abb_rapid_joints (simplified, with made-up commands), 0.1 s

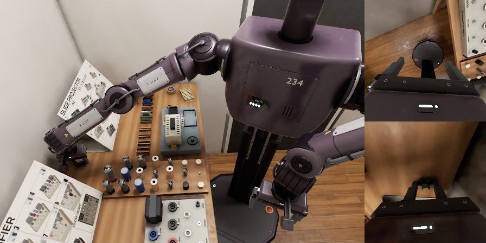R joints 61 49 -127 14 -52 38 -143, 375 -707 16, -14 -11 -98, 64 -77 0, 41. L joints 136 8 -143 136 -30 8 24, 305 97 197, 0 0 -100, 8 -100 0, 110. Torso joints 836. Base. Camera 640 1 864, -60 -34 -73, -46 89 -4
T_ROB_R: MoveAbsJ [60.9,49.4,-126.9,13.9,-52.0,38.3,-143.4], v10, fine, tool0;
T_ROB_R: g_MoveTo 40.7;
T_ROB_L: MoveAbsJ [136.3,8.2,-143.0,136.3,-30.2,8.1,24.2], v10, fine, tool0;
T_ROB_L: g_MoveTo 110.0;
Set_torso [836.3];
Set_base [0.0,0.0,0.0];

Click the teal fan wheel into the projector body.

T_ROB_R: MoveAbsJ [62.4,50.5,-127.3,16.1,-52.0,37.3,-143.1], v100, fine, tool0;
T_ROB_R: g_MoveTo 30.0;
T_ROB_L: MoveAbsJ [136.2,8.2,-143.1,136.2,-30.2,8.0,24.2], v10, fine, tool0;
